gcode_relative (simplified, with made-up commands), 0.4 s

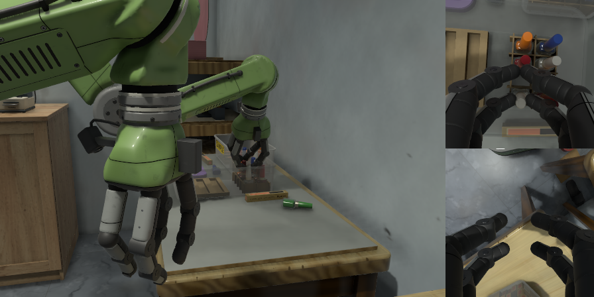R 389 -58 134, -1 0 -100, 17 99 0, 24, tips 18 -20 147, 18 20 147, -18 20 146, -18 -20 146. L 398 507 90, -16 40 -90, 88 47 5, 0, tips 19 7 146, 18 -8 146, -18 -11 147, -18 14 147. Base. Camera 533 -370 337, -21 95 -23, 97 22 1

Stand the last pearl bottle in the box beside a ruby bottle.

T1 G91 G1 X0.0 Y0.0 Z0.0 A0.0 B0.0 C0.0 S24.3
T2 G91 G1 X0.1 Y0.0 Z2.2 A0.0 B0.0 C0.0 S16.7
T2 M100 (thumb) 0.0 5.9 1.0
T2 M100 (index) 0.0 -5.7 1.1
T2 M100 (middle) 0.0 -6.3 1.1
T2 M100 (ring) 0.0 4.1 1.1
